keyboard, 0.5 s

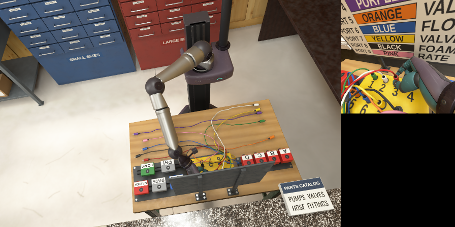R 55 1309 360, 69 72 9, 13 0 -99, 4, tips 15 34 124, 16 61 125, 7 45 65, -10 42 57, -21 41 52. Base. Camera 1408, -10 86 50, 99 12 0

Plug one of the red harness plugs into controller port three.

> f8 x4
